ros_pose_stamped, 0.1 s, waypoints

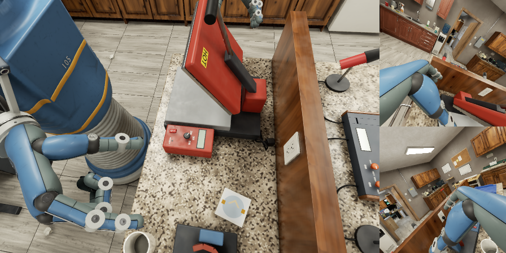R 629 -468 406, 87 19 -46, 30 -94 18, 93, tips 27 -9 198, 27 150 200, 10 70 120, -19 65 107. L 808 228 256, 13 -83 -55, -96 -24 13, 154, tips 26 17 196, 37 -167 199, 7 -168 200, -22 -169 194. Camera 776 -536 781, -13 45 -88, 99 15 -7
right_pose: {position: {x: 0.6295, y: -0.4684, z: 0.4056}, orientation: {x: -0.835, y: -0.177, z: -0.521, w: 0.004}}
right_gripper: {position: 0.0930}
right_thumb: {thumb_x: 0.0268, thumb_y: -0.0088, thumb_z: 0.1984}
right_index: {index_x: 0.0266, index_y: 0.1498, index_z: 0.1996}
right_middle: {middle_x: 0.0104, middle_y: 0.0705, middle_z: 0.1199}
right_ring: {ring_x: -0.0186, ring_y: 0.0647, ring_z: 0.1069}
left_pose: {position: {x: 0.8078, y: 0.2282, z: 0.2558}, orientation: {x: 0.710, y: -0.519, z: 0.339, w: 0.336}}
left_gripper: {position: 0.1536}
left_thumb: {thumb_x: 0.0264, thumb_y: 0.0173, thumb_z: 0.1964}
left_index: {index_x: 0.0371, index_y: -0.1670, index_z: 0.1985}
left_middle: {middle_x: 0.0070, middle_y: -0.1676, middle_z: 0.1996}
left_ring: {ring_x: -0.0221, ring_y: -0.1686, ring_z: 0.1937}

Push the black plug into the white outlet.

right_pose: {position: {x: 0.6730, y: -0.4403, z: 0.3675}, orientation: {x: -0.780, y: -0.306, z: -0.543, w: -0.049}}
right_gripper: {position: 0.0731}
right_thumb: {thumb_x: 0.0268, thumb_y: 0.0052, thumb_z: 0.1983}
right_index: {index_x: 0.0266, index_y: 0.1345, index_z: 0.1997}
right_middle: {middle_x: 0.0104, middle_y: 0.0704, middle_z: 0.1198}
right_ring: {ring_x: -0.0186, ring_y: 0.0647, ring_z: 0.1068}
left_pose: {position: {x: 0.8090, y: 0.2276, z: 0.2559}, orientation: {x: 0.709, y: -0.519, z: 0.339, w: 0.336}}
